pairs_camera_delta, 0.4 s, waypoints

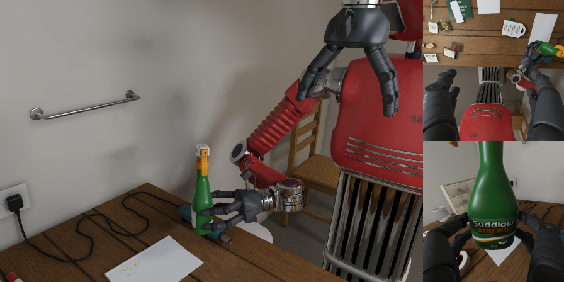R -18 184 800, -98 17 -12, -15 -18 97, 72, tips 18 -44 146, 18 44 146, -18 44 146, -18 -45 146. L 235 -74 544, -1 93 37, -77 -24 59, 126, tips 18 74 147, 18 -74 147, -18 -74 147, -18 74 147. Camera 614, 1 -93 -37

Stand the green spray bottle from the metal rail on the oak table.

R: position x=+79 y=+41 z=-20 rotation rx=+11.9 ry=-2.5 rz=+0.7 grip=-15 thumb thumb_x=+0 thumb_y=+38 thumb_z=-10 index index_x=+0 index_y=-55 index_z=-22 middle middle_x=+0 middle_y=-55 middle_z=-21 ring ring_x=+0 ring_y=+55 ring_z=-21 | L: position x=+1 y=+0 z=+0 rotation rx=+0.0 ry=+0.0 rz=+0.1
